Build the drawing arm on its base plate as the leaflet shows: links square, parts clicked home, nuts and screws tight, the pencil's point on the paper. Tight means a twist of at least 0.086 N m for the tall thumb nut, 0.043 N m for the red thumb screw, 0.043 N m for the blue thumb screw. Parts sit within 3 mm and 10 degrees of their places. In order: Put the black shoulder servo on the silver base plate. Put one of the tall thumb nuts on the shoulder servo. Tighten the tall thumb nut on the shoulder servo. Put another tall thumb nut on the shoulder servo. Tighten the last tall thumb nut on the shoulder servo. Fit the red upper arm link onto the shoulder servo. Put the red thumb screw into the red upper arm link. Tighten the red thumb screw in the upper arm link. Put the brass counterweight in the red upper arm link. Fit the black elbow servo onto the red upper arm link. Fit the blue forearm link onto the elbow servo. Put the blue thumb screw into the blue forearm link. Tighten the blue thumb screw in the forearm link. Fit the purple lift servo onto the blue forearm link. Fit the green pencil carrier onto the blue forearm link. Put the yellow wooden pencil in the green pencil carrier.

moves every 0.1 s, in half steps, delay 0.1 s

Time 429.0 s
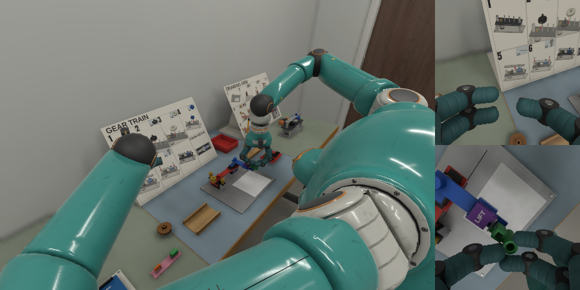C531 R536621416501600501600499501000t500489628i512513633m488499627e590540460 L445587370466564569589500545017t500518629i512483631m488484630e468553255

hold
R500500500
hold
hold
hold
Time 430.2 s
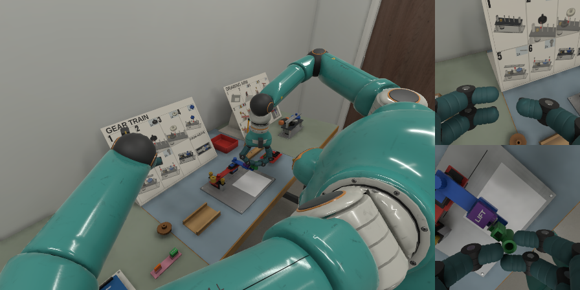C531 R536621416501600501600499501003t500487629i512515633m488501627e590540460 L445587370466564569589500545017t500518629i512483631m488484630e468553255

Ri500504498m500516503
Rt500496501
Ri500499498m500507502
Rt500501500
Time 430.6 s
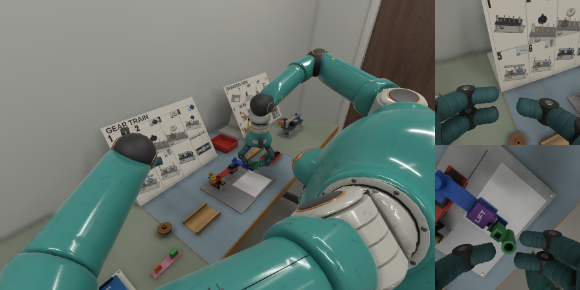C531 R536621416501600501600499501022t500479630i512520632m488516630e590540460 L445587370466564569589500545017t500518629i512483631m488484630e468553255

Rm500502501
hold
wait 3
R502488501
R502478501
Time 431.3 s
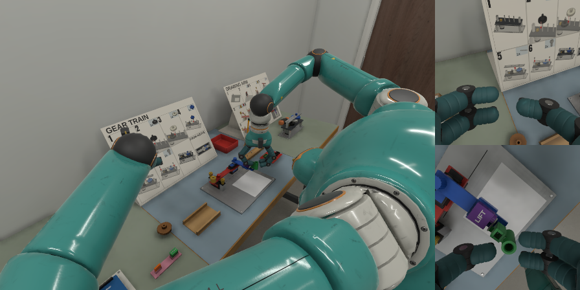C531 R536620416501600501600499501022t500480630i512519631m488519631e591539460 L445587370466564569589500545017t500518629i512483631m488484630e468553255

R502484501
hold
hold
R499500502498484499500t500504500i500496500m500496500
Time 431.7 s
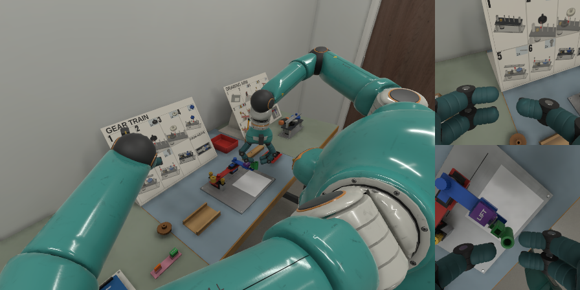C531 R536618416501600501600499501022t500480630i512519631m488519631e592538460 L445587370466564569589500545017t500518629i512483631m488484630e468553255

R497500503498468499500t500505500i500495500m500495500
R499502504500464500500i500495500m500495500
R500502503500464500500t500504500i500495500m500495500
R499502502500462500500i500496500
